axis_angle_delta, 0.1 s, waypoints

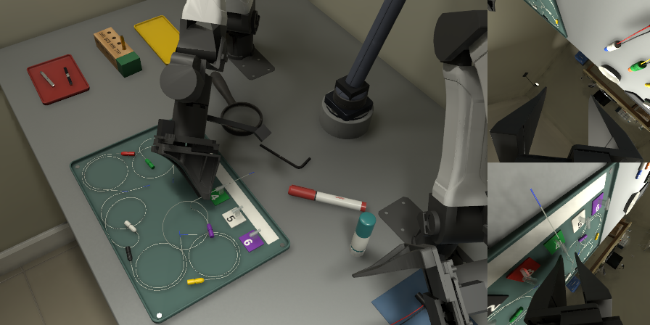R 333 23 29, 51 55 -66, 1 76 65, 22. L 274 350 127, 91 -38 -19, 23 82 -52, 75. Camera 554 488 733, -34 -53 -77, -84 54 1

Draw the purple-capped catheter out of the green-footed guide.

right position: 0.1 0.2 -0.3
